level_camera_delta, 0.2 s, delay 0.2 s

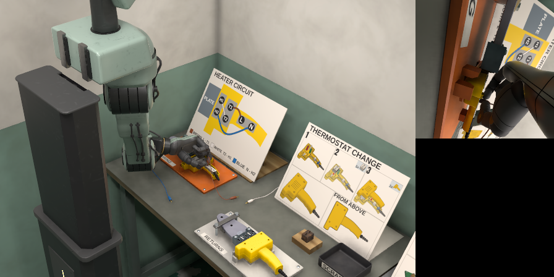R -2 1340 1872, 81 36 -46, 52 -6 85, 0, tips 21 43 128, 25 68 131, 8 54 76, -14 52 67. Camera 1396, 0 55 84, 100 1 0

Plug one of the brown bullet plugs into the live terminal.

R474459516505502505508t501495500i499507500m500499509r500498509
